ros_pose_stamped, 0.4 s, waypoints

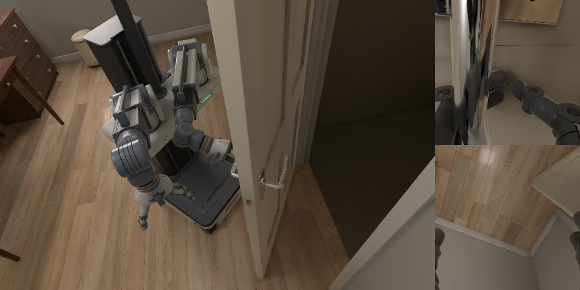R 503 -429 1065, 1 0 -100, 31 95 0, 126, tips 0 -75 146, 12 74 147, -12 74 147. L 581 -131 983, 85 33 -42, -39 -17 -91, 4, tips 0 11 145, 12 -8 145, -12 -10 146. Camera 894 -534 1730, -48 42 -77, 78 60 -15
right_pose: {position: {x: 0.5033, y: -0.4286, z: 1.0655}, orientation: {x: 0.155, y: 0.988, z: -0.001, w: 0.004}}
right_gripper: {position: 0.1261}
right_thumb: {thumb_x: 0.0000, thumb_y: -0.0749, thumb_z: 0.1456}
right_index: {index_x: 0.0115, index_y: 0.0736, index_z: 0.1467}
right_middle: {middle_x: -0.0115, middle_y: 0.0736, middle_z: 0.1467}
left_pose: {position: {x: 0.5810, y: -0.1313, z: 0.9832}, orientation: {x: -0.699, y: 0.470, z: -0.307, w: 0.442}}
left_gripper: {position: 0.0035}
left_thumb: {thumb_x: 0.0000, thumb_y: 0.0113, thumb_z: 0.1454}
left_index: {index_x: 0.0115, index_y: -0.0081, index_z: 0.1455}
left_middle: {middle_x: -0.0115, middle_y: -0.0105, middle_z: 0.1463}

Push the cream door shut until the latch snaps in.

right_pose: {position: {x: 0.5035, y: -0.4284, z: 1.0654}, orientation: {x: 0.155, y: 0.988, z: -0.001, w: 0.003}}
left_pose: {position: {x: 0.6542, y: -0.1205, z: 0.9520}, orientation: {x: -0.745, y: 0.390, z: -0.377, w: 0.390}}
left_gripper: {position: 0.0051}
left_thumb: {thumb_x: 0.0000, thumb_y: 0.0115, thumb_z: 0.1450}
left_index: {index_x: 0.0115, index_y: -0.0110, index_z: 0.1471}
left_middle: {middle_x: -0.0115, middle_y: -0.0108, middle_z: 0.1462}
